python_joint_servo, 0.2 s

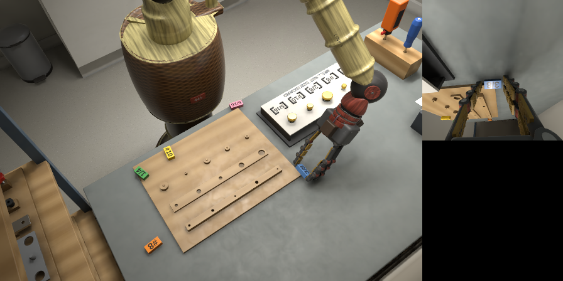R joints -26 43 26 70 -37 60 137, 663 143 28, 5 -55 -83, 100 6 2, 55. Torso joints 261. Base. Camera 1026 -256 891, -55 19 -81, 45 89 -9
arm.servo_j([-0.445, 0.742, 0.462, 1.219, -0.648, 1.039, 2.393])
arm.gripper.move(0.055)
torso.move(0.261)
base.move(0.000, 0.000, 0.000)

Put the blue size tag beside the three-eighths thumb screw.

arm.servo_j([-0.445, 0.757, 0.430, 1.242, -0.651, 1.034, 2.396])
